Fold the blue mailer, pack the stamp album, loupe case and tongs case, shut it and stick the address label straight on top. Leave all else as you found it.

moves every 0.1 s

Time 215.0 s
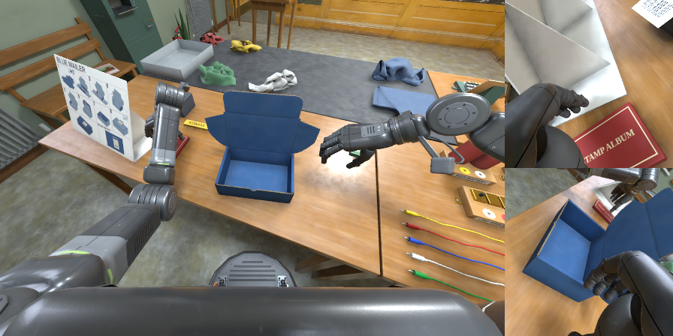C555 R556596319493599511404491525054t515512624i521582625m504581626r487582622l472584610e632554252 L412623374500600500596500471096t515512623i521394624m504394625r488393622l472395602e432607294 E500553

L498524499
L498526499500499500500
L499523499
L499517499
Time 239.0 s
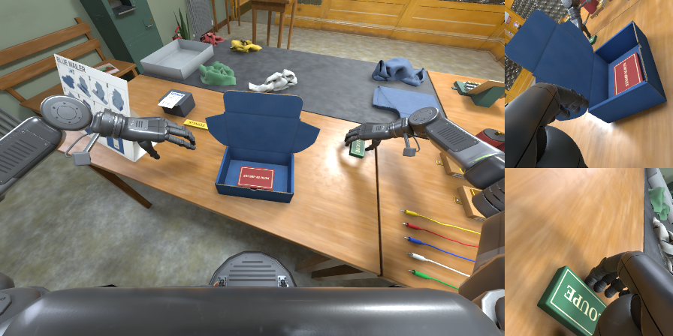C555 R608636370508597525408497538062t515508624i521586625m504585626r487585622l472586609e618571278 L437599332520596520404523483096t515512623i521394624m504393625r487393621l473398604e365572257 E500553

Ri500495500m500495500r500495500
Rt500505500i500495500m500495500r500495500l500495500
Rt500505500i500495500m500495500r500495500l500494500
Rt500505501i500495500m500495500r500495500l500494500
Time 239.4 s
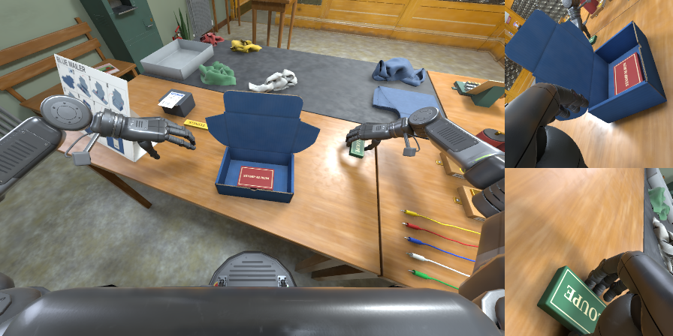C555 R608636370508597525408497538051t515513624i521580625m504579626r487579622l472578609e618571278 L437599332520596520404523483096t515512623i521394624m504393625r487393621l473398604e365572257 E500553

Ri500495500m500494500r500495500l500495500
Rt500499500i500495500m500499500r500495500l500494500 L500499499
Rt501504499i500499499m500499499r500496500l500499500
Rt501512499i500497500m500498499r500499500
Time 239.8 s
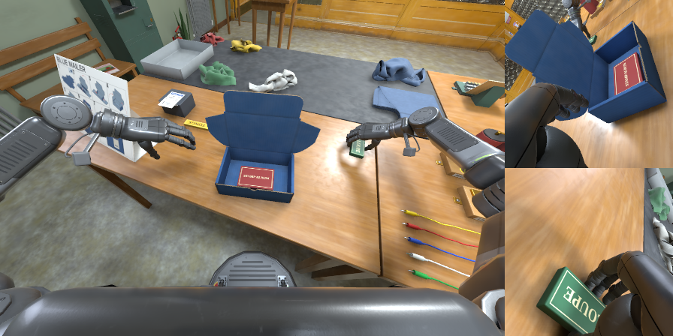C555 R608636370508597525408497538049t515513624i521577625m504577625r487575622l472574609e618571278 L437599332520596520404523483096t515512623i521394624m504393625r487393621l473398604e365572257 E500553

Rt501519497i500494499m500495498r500498500
Rt501519497i500492499m500495499
Rt501518497i500490499m500493499r501497499l500498500
Rr501496499
hold
Rr500498500
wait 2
R500494499
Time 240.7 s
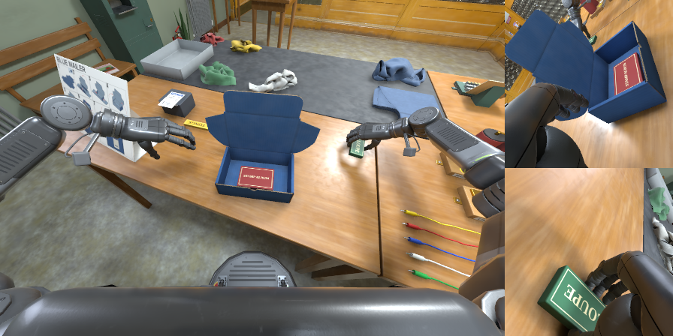C555 R608635370507597525408497538046t515516624i521577626m504577626r487575622l472573609e618571278 L437599332520596520404523483096t515512623i521394624m504393625r487393621l473398603e365572257 E500553

R500486499
R500470500
R499456500
R495447495e511475491
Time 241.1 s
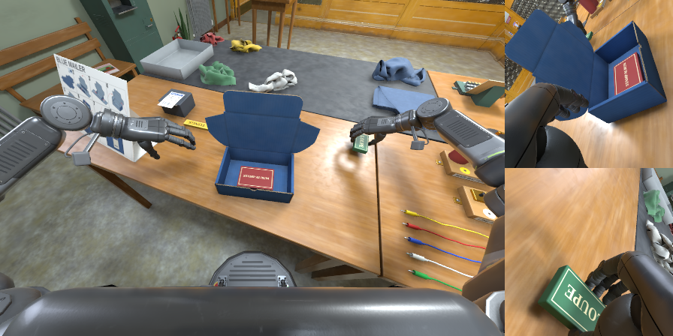C555 R608625370507597525408497538046t515516624i521577626m504577626r487575622l472573609e620567277 L437599332520596520404523483096t515512623i521394624m504393625r487393621l473397603e365572257 E500553

R490449488
R480459478500499500500
R471473467500498500500
R464484458500497500500
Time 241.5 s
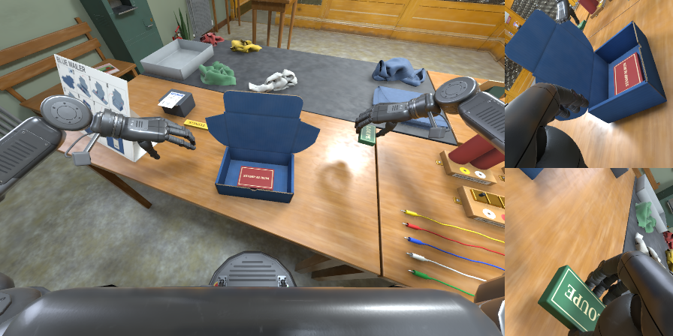C555 R601609363508596525407498537046t515516624i521577626m504577626r487574622l472573609e626560268 L437599332520596520404523483096t515512623i521395624m504393625r487393621l472397603e365572257 E500553

R459491453500497501500t499518497i500490498r500498499
R455495451499496501500
R454496450499496501500
R455496450500496500500
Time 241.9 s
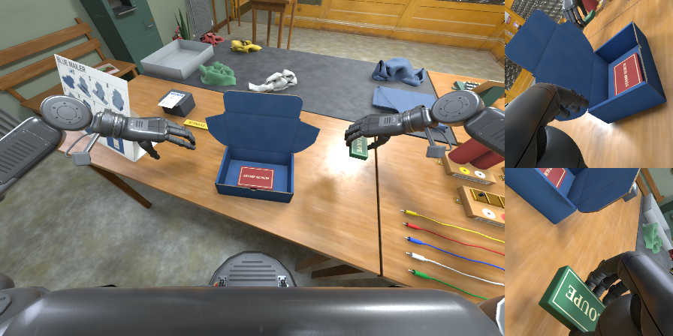C555 R584607343506597525406498533046t514516624i521577625m504577626r487573621l472573609e631557254 L437599332520596520404523483096t515512623i521394624m504393625r487393621l472397603e365572257 E500553

R455496450500497500500
R453496454500497501500
R452496461499496501500
R447498473499495501500
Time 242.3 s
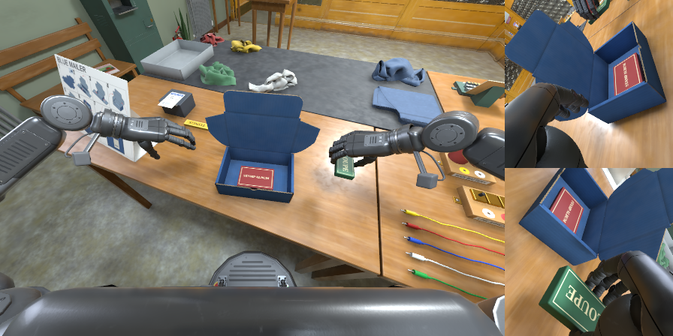C555 R565605325505596526404497529046t514516624i521577625m504577626r487573621l472573609e633555247 L437599332520596520404523483096t515512623i521394624m504393625r487393621l472397603e365572258 E500553

R444499488499496500500e493504533
R439500500500496500500e485509550
R436500509500496500500e479509560
R434502512500495501500
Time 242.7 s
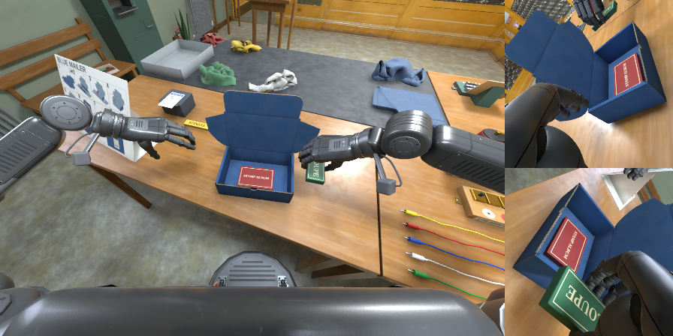C555 R541606323504597526403498523046t514516624i521577625m504577626r487573621l472573609e628559265 L437599332520596520404523483096t515512623i521394624m504393625r487393621l472397603e365572257 E500553

R435502514500495501500
R437501513500496501500t502518497m500492498r500500501
R437502512500496500500
R444510510500496500500
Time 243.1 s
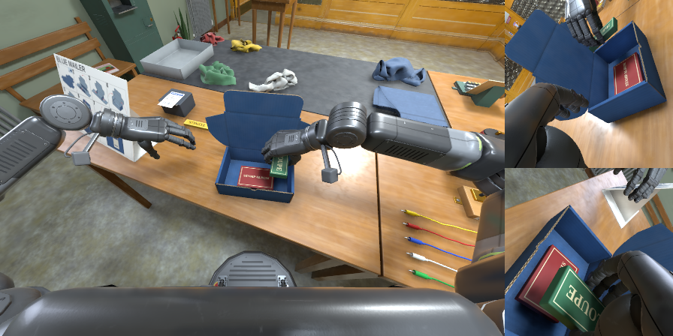C555 R515607328502597525401498517046t515516624i521577625m504577626r487573621l472573609e611563289 L438599332520596520404523483096t515512623i521394624m504393625r487393621l472397603e365572257 E500553

R456520508
R471532505501498501500t501518497r500499500
R485541503e486521505
R496542500
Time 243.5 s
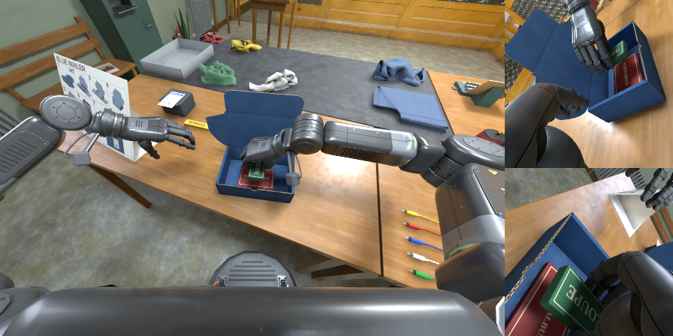C555 R501619331501597526401498514046t515516624i521577625m504577626r487573622l472573609e600571298 L438599332520596520404523483096t515512623i521395624m504393625r487393621l472397603e365572257 E500553

R501536499
R501525499
R501513499
R501505499
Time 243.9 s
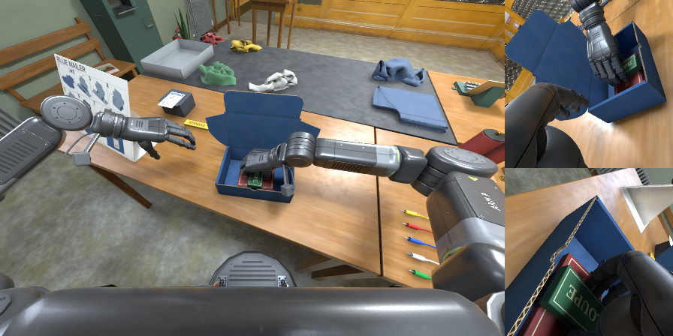C555 R500630331501597526401497514046t515515624i521577625m504577626r487573621l472573609e599576296 L438599332520596520404523483096t515512623i521394624m504393625r487393621l472397603e365572257 E500553

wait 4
R502501499
hold
hold
hold
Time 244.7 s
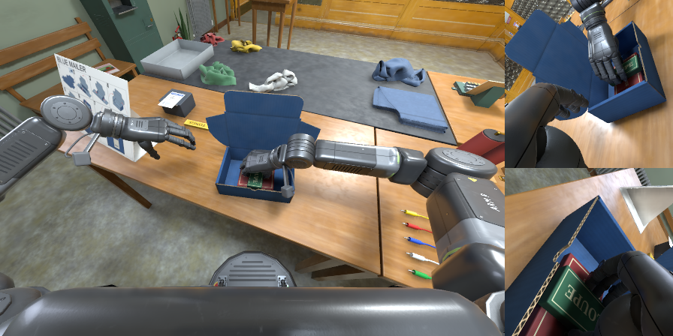C555 R500630331500596527401497514046t515515624i521577625m504577626r487572621l472573609e599577296 L438599332520596520404523483096t515512623i521394624m504393625r487393621l472397603e365572257 E500553

hold
hold
hold
Rt499518497r500500501
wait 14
Rt500511499i499494500m500495499 L500500506500497501500t500490501i500508501m500506500r500505500l500504502
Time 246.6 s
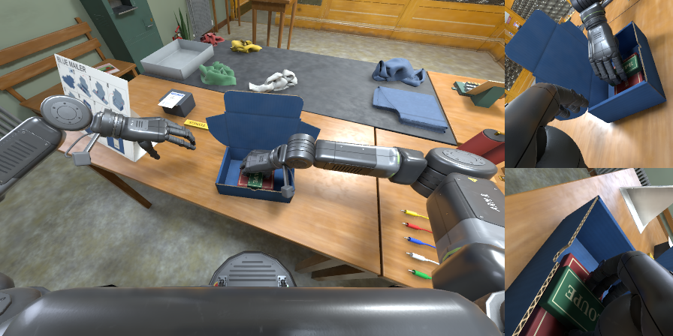C555 R500630331500596527401496514046t515515624i521577625m504577626r487573621l472573609e599577296 L438599333520596520404523483096t515512623i521395624m504394625r487393621l472397603e365572257 E500553

Rt500502500i500499500m500499500 L500501515500493502500t500485501i500514501m500511500r500511500l500508504
Rt500499500i500501500m500501500r500501500l500501500 L500504528500488503500t500484501i500514500m500513500r500512500l500510505
R502500500t500499500i500502500m500502500r500502500l500502500 L499506540499483504500t500487500i500512500m500513500r500512500l500511503
R502499500t500499500i500502500m500502500r500503500l500503500 L498508551499479504500t500493500i500506500m500513500r500513500l500505502
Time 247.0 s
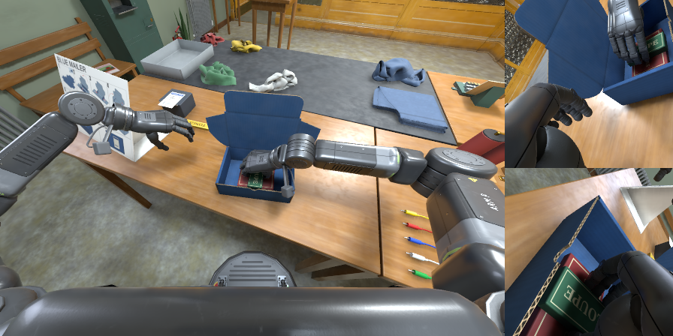C555 R500630331500596527401497514051t515513625i521579626m504579626r487573621l472574609e599577296 L436602345512597522408519465066t515493624i521413625m504410625r487409621l473412609e368575263 E500553

R501496500t500498500i500502500m500502500r500504500l500503500 L498508558499476505500t500495500i500505500m500505500r500505500l500504501
R501487500t500494500i500506500m500507500r500510501l500510500 L498509561499474506500t500499500i500501500r500505500
R501477499t500492500i500508500m500509500r500515500l500515500 L498509561499473506500t500494500i500503500m500500501
R501462499m500507499r500511500l501512500 L497509561500473506500t500499500i500501500m500502500
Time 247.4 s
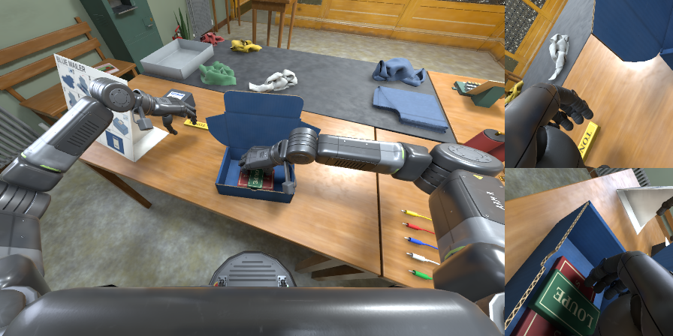C555 R501625331501597526401497514065t515507625i521586626m504587626r487586622l472588609e599574296 L435606370497598521425512435058t515488624i521416625m504414625r487416621l473414610e378579278 E500553

R501453499 L497508561500474506500t500497500i500503500m500501500
R501456499 L497508561500474506500t500502500i501500500m500502500
R502469498i500501500 L498510559499474506500
R507482497499500500500 L498517553500477505500i500499500
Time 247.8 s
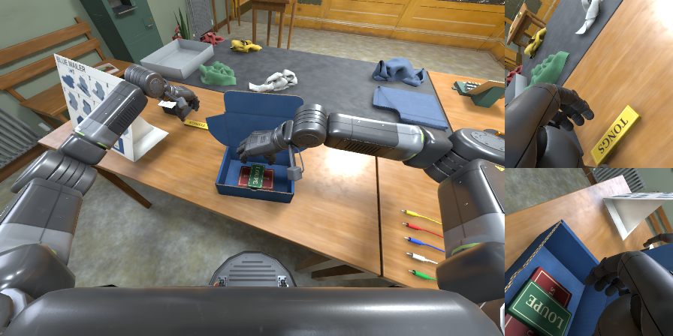C555 R501609331501596526401497514069t515505625i521588626m504588625r487589622l473590609e600567298 L433610394483597515452505412058t515489624i521417625m504416625r487416621l473414610e394579295 E500553

R515491496498501501500e513491492 L498523544500481505500
R528494492498502501500 L498530529500487504500
R539493488497503502500 L500531517501492502500
R550491486496504503500t500501500 L500528507501496501500
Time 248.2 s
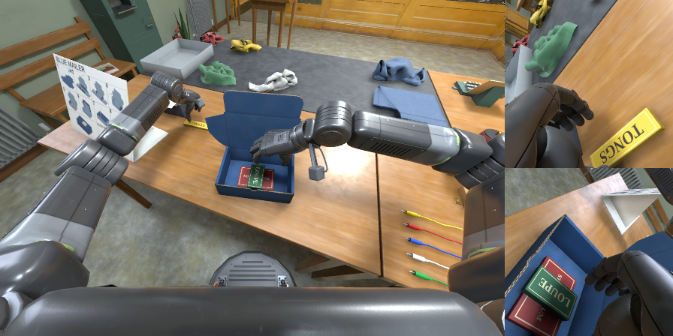C555 R513607327499597523402495517069t515505625i521588626m504588625r487589622l473590609e609563291 L432623405477597511467503405058t515490624i521417625m504416625r487416621l473414610e408579303 E500553

R556490485496504503500 L500520501e506504501
R559490484496504503500 L499511499
R559490484496505503500
R559490484495505503500 L500500499
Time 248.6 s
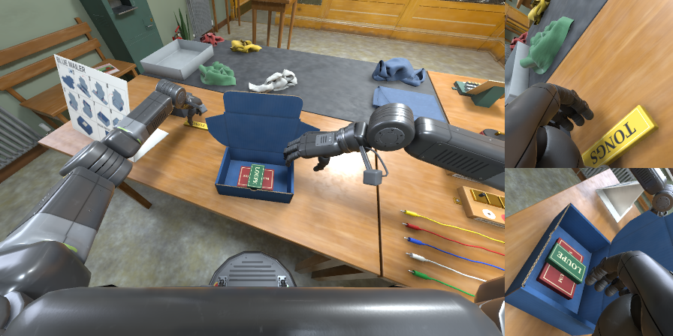C555 R537603321496598518403492524068t515505625i521588626m504588625r487589622l473590609e625560269 L431627406477597511468503405058t515490624i521417625m504416625r487416621l473414610e409581303 E500553

R557490485495504502500
R552491486496504502500
R545491488496503502500
R533494491497503501500
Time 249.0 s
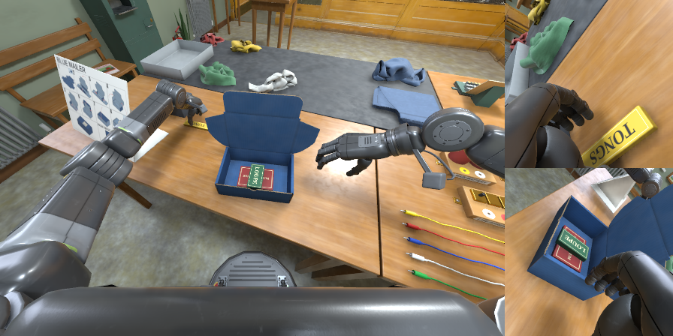C555 R557600316493599512405490529068t515505625i521588626m504588625r487589622l473590609e633555248 L431627406477597511468503405058t515490624i521417625m504416625r487416621l473414610e409581304 E500553

R522496494498502501500
R510498497
R503498498
hold
hold
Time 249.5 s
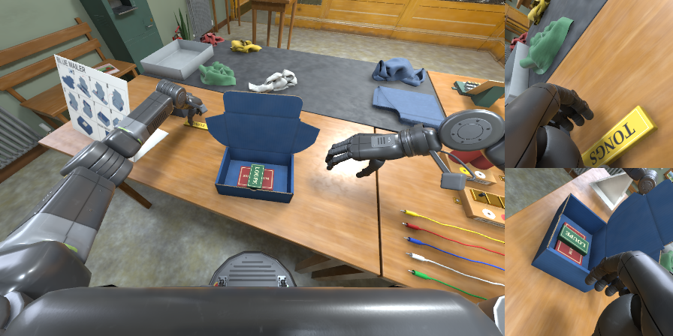C555 R561599315493599511405489530068t515505625i521588626m504588625r487589622l473590609e634554242 L432627406477597511468503405058t515490624i521417625m504416625r487416621l473414610e410581304 E500553

hold
hold
L498498499
hold
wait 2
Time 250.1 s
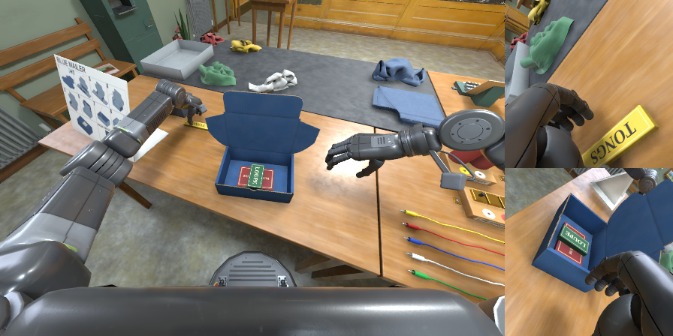C555 R561599315493599511405490530068t515505625i521588626m504588625r487589622l473590609e634554243 L431627406477597511468503405058t515490624i521417625m504416625r487416621l473414610e410581304 E500553

L500504499
L500510499500499500500
L500517498
L499519498501499500500
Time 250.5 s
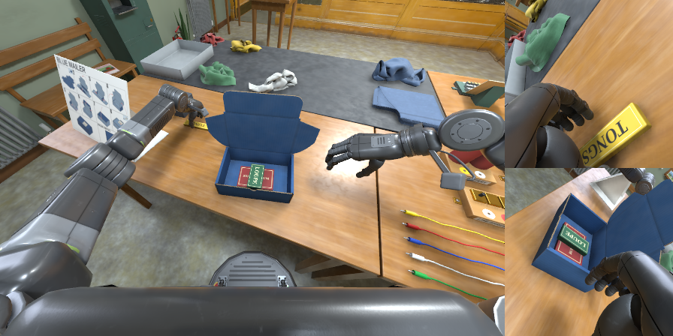C555 R561599315493599511405490530068t515505625i521588626m504588625r487589622l473590609e633554243 L431632406477597511469503405058t515490624i521417625m504416625r487416621l473414610e411582303 E500553

L499516499501499500500
L499511499
hold
hold
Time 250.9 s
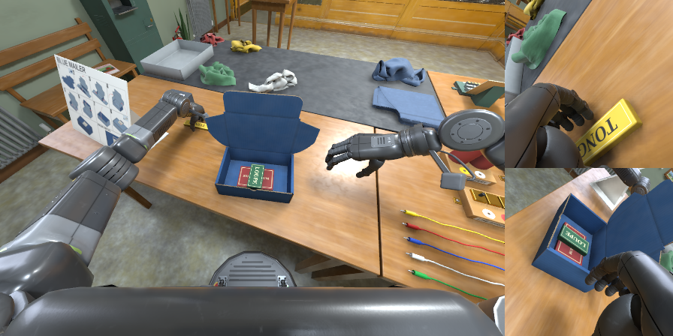C555 R561599315493599511405490530068t515505625i521588626m504588625r487589622l473590609e633554243 L431636406476597512469504405058t515490624i521417625m504416625r487416621l473414610e412584303 E500553

L499501499
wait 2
Lt500494500i500505500m500505500r500505500l500503500
hold
Li500505500m500505500r500505500l500503499
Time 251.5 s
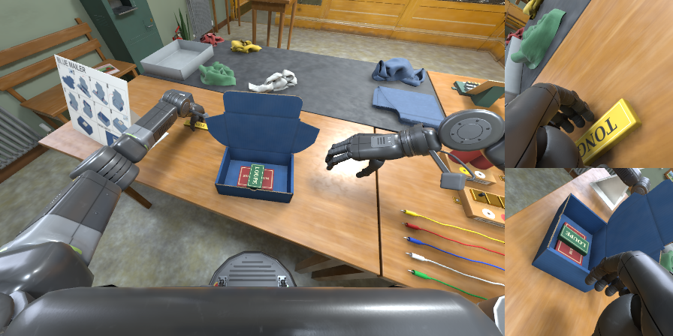C555 R561599315493599511405490530068t515505625i521588626m504588625r487589622l473590609e633554243 L431636406476597511470504405052t514487624i521420625m504420625r487420621l473416610e412584303 E500553

Lt501495500i500505500m500505500r500505500l500503499
Li500505500m500505500r500505500l500504500
Lt501495500i500505500m500505500r500505500l500506500
Li500505500m500505500r500505500l500506500
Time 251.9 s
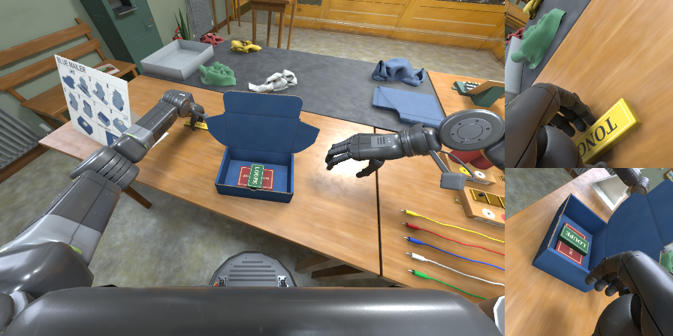C555 R561599315493599511405490530068t515505625i521588626m504588625r487589622l473590609e633554243 L431636406476597511470504405044t514485624i521426625m504426625r487426622l473422609e412584303 E500553

Lt501495500i500505500m500505500r500505500
Lt501495500i500505500m500505500r500505500l500505500
Lt501495500i500505500m500505500r500505500l500505500
Lt501495500i500505500m500505500r500505500l500505500
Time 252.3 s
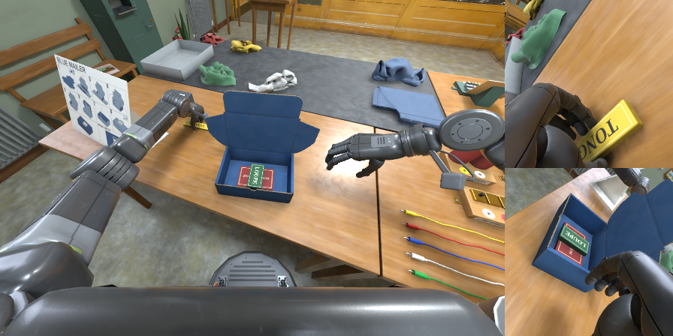C555 R561599315493599511405490530068t515505625i521588626m504588625r487589622l473590609e633554243 L431636406476596512469504405034t514481624i521432625m504432625r487432622l473428609e412584303 E500553

Lt501495500i500505500m500505500r500505500l500505500
Lt501500500i500505500m500501500r500505500l500505500
Lt501496499i500502499m500501499r500505500l500507500
Lt501489498i500505498m500503498r500503500
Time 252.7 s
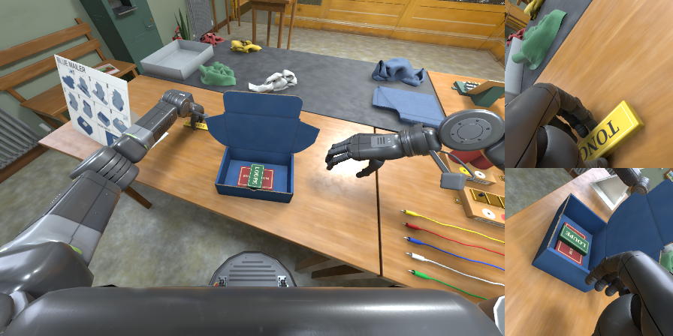C555 R561599315493599511405490530068t515505625i521588626m504588625r487589622l473590609e633554243 L431636406477596512469504405032t514481624i521434626m504434626r487439622l472435609e412584303 E500553

Lt502482496i500508497m500505498
Lt502481496
Li500509498r501503499
Lm500505499
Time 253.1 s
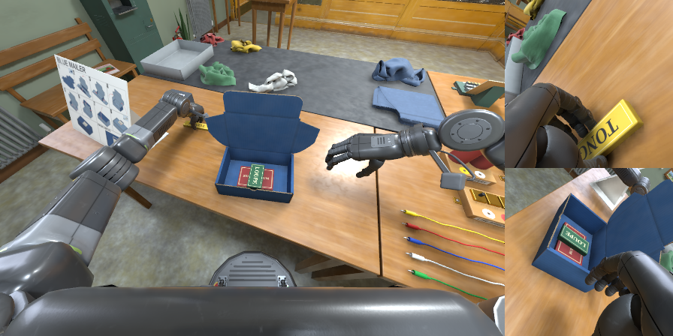C555 R561599315493599511405490530068t515505625i521588626m504588625r487589622l473590609e633554243 L431636406476596512469504405029t515478624i521435625m504435625r487439622l473438609e412584303 E500553

hold
Lr500503499
L499499499
L499493499
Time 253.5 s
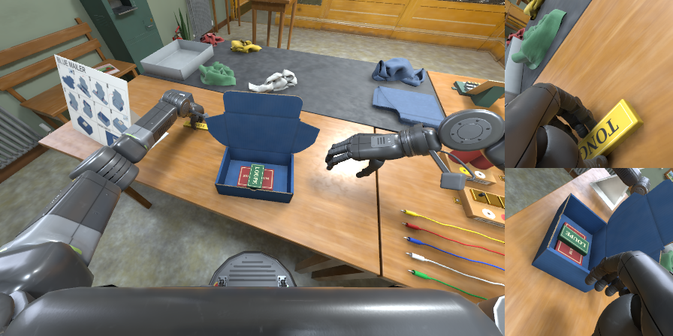C555 R561599315493599511405490530068t515505625i521588626m504588625r487589622l473590609e633554243 L431635406476597512469504405029t515478624i521435625m504435626r488440622l473438609e412584303 E500553

L499483499
L499466499t500489498i500507498m500504498r500502499
L499453498
L500449491
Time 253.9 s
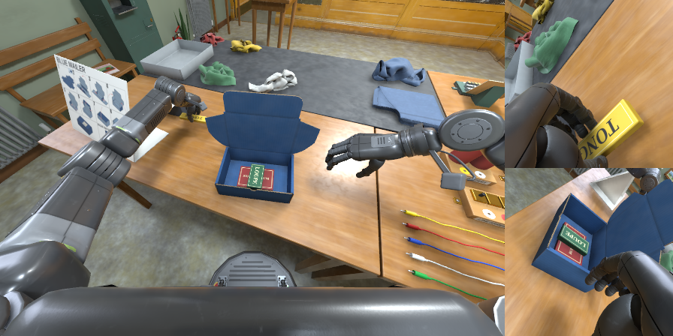C555 R561599315493599511405490530068t515505625i521588626m504588625r487589622l473590609e634554242 L431621405477596512470504405029t515479624i521435625m504435625r487440621l473438609e409580303 E500553

L502453483t499488498i499506498m500503499
L502464468500499500500e472493488
L503475456t500486497i500507498e466499481
L504487443499498500500t500484497i500508498m500504499e463505474
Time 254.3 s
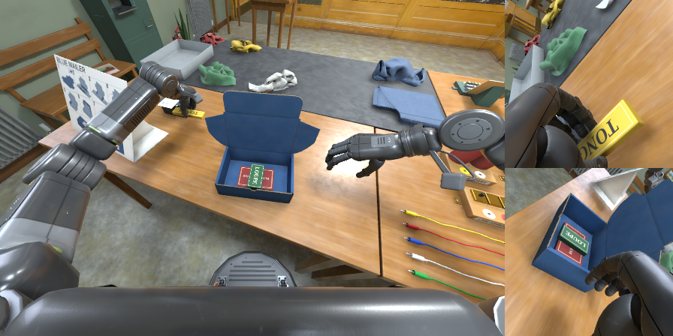C555 R561599315493599511405490530068t515505625i521588626m504588625r487589622l473590609e634554242 L433608391476596512470505405029t515479624i521435625m504435625r487440621l473438609e398577298 E500553

L505494437499498500500t500482496e466507471
L505497435499498500500m500505498e468506470
L506497433499498500500e471503471
L506497433499498500500i500509497
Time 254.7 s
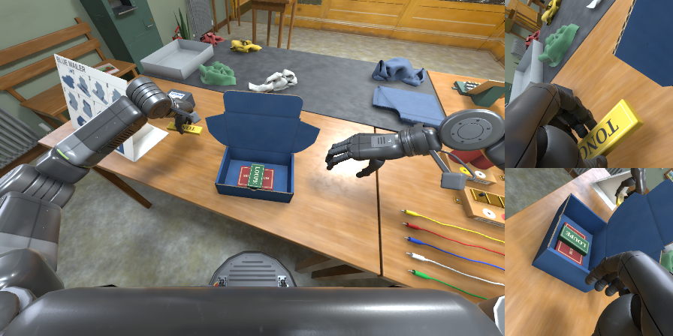C555 R561599315493599511405490530068t515505625i521588626m504588625r487589622l473590609e634554243 L435607365475596511473505404029t515478624i521435625m504435625r487440621l473438609e385580287 E500553

L507496434499498499500
L510498438499498499500
L515498444499498500500
L527499455499497500500
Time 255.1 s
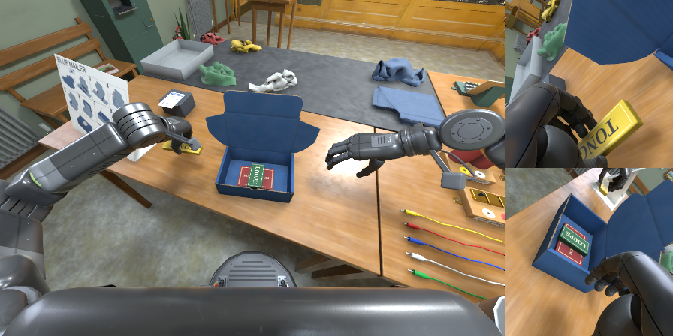C555 R561599315493599511405490530068t515505625i521588626m504588625r487589622l473590609e634554243 L440605342475596511476505403029t514478624i521435625m504435625r487440621l473438609e378580278 E500553

L539500468
L553501481498498500500e540514537
L561501490499497500500e554514544
L565502494499497500500e563513544
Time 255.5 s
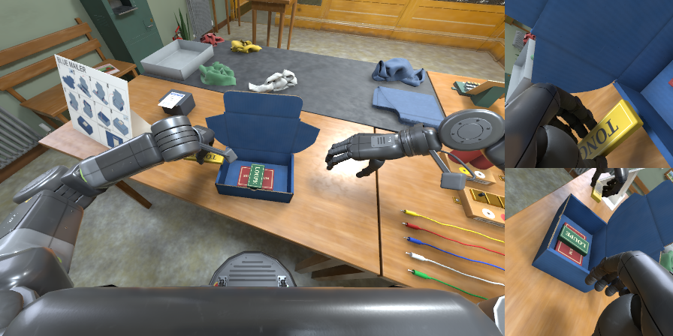C555 R561599315493599511405490530068t515505625i521588626m504588625r487589622l473590609e634554243 L462606334475596509480504402029t514478624i521435625m504435625r487440621l473438609e392586290 E500553

L566502495499497500500e563504540
L565501494e560485539
L563502494500498500500e555470536
L555509495500498500500e548468528
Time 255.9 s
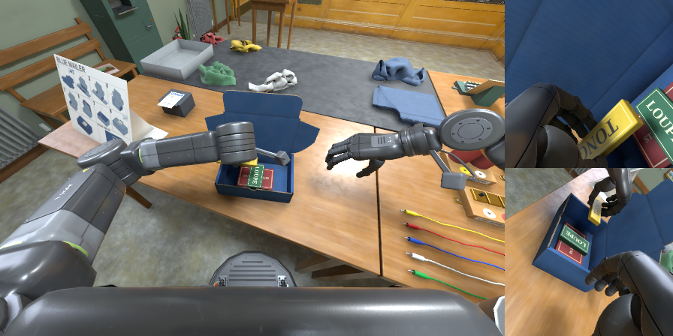C555 R561599315493599511405490530068t515505625i521588626m504588625r487589622l473590609e633554243 L488607332474596508483503402029t514478624i521435625m504435625r487440621l473438609e416581306 E500553

L546516496500498499500e541473519
L532527497e529482511
L518535498500499499500e517496504
L507535499e508508499
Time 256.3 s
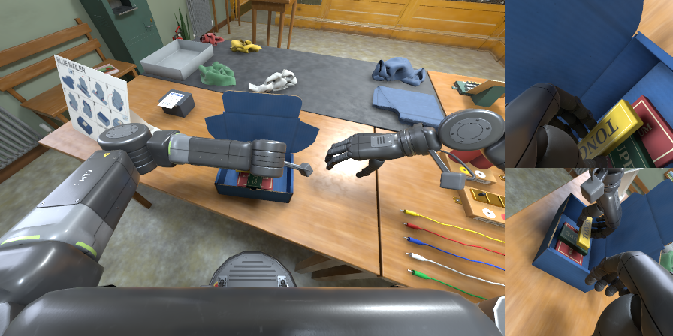C555 R561599315493599511405490530068t515505625i521588626m504588625r487589622l473590609e633554243 L500619331474596507485503401029t514478624i521435625m504435625r487440621l473438609e429574312 E500553

L501530499
L499519499
L499511499t498488498i499506499m501503499
hold
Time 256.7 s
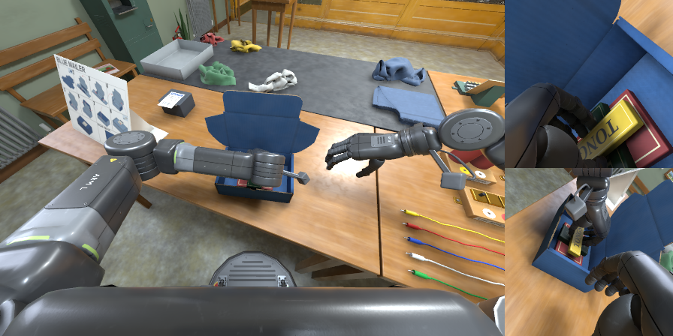C555 R561599315493599511405490530068t515505625i521588626m504588625r487589622l473590609e633554243 L500627331475597507485504401029t514479624i521435625m504435625r487440621l473438609e429578310 E500553

hold
Lt500486497m500504499
Lt501484497i500507498
Lt501482496i500508498m500505499
Lt500491498i500504499m500502499r500502499
R499499500 Lt500501500i499500500m500500499r500501500
Li500499500m500499500r500499500l500499500
Lt500501500i500498500m500498500r500498500l500498500
Lt500502500i500497500m500497500r500497500l500497500
Lt500503500i500497500m500497500r500496500l500496500
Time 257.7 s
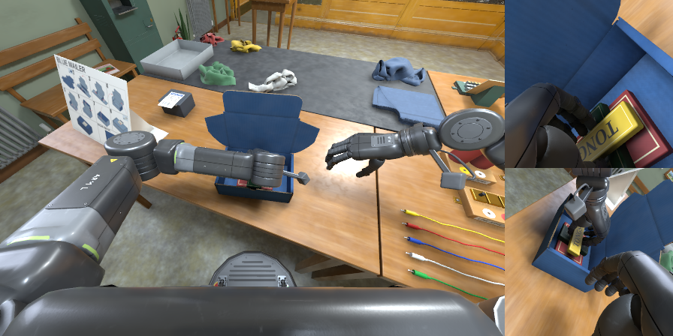C555 R561599315493599511405490530068t515505625i521588626m504588625r487589622l473590609e633554243 L500627331475597507485504401034t513481624i520433625m504432625r487437621l472436609e429578310 E500553

Lt501508500i500488500m500490500r500487500l500489500
Lt502510500i501485500m500489500r500487500l500487500
Lt503509500i501485500m500492500r500488500l500488500
Lt503507500i501495500r500493500l500492500
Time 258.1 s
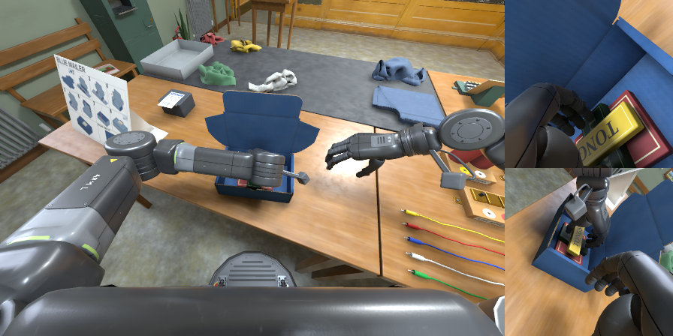C555 R561599315493599511405490530068t515505625i521588626m504588625r487589622l473590609e633554243 L500627331475597507485504401055t514489624i521417625m504421625r487422622l472421609e429578310 E500553

Lt503505500i500502500
Li500504500
Lt503502500
hold
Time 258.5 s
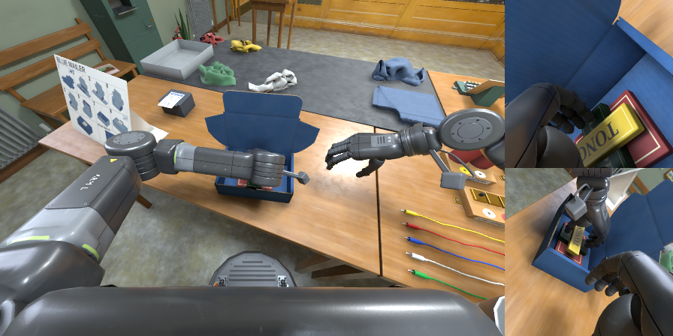C555 R561599315493599511405490530068t515505625i521588626m504588625r487589622l473590609e633554243 L500627331475597507485503401056t515491624i521420625m504421625r487420622l472419609e429578310 E500553

L499499499t502500501
L499497499t502499501
L499493499
L499486499t500498500
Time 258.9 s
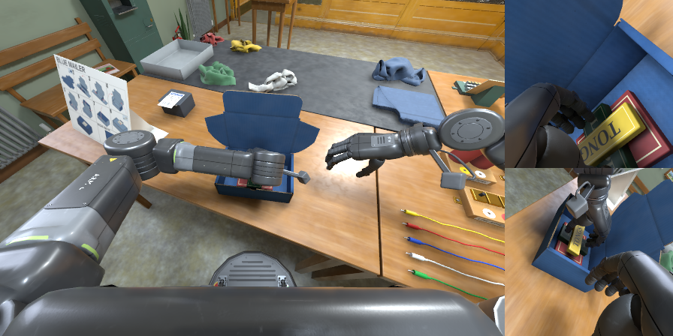C555 R561599315493599511405490530068t515505625i521588626m504588625r487589622l473590609e633554243 L500625331475597507485503401055t517490625i521420625m504421625r487420622l472419609e429578310 E500553

L499476500t499496500
L499465500t498496500e502479506
L499464499e503472507
L499473499e503473506
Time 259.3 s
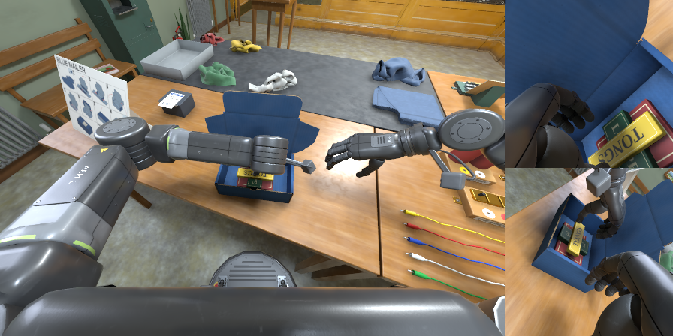C555 R561599315493599511405490530068t515505625i521588626m504588625r487589622l473590609e633554243 L500613331475597507485504401051t515487625i521420625m504421625r487420622l472419609e429571313 E500553

L499482499e502477505
L499483500e502476504
L499483500e502475503
L500484500e502478502
